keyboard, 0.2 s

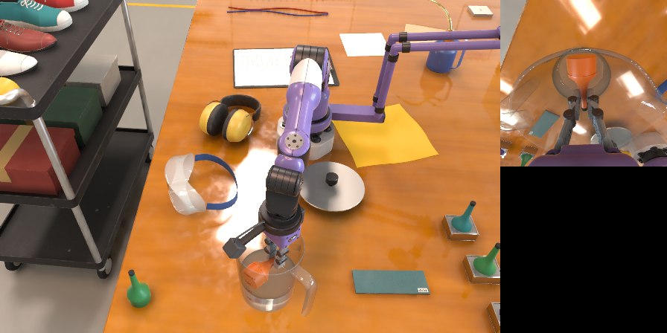R 45 671 448, -2 100 4, -64 -5 76, 9. Camera 762, 0 70 71, 100 0 0

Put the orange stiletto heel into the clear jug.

> s1 z19
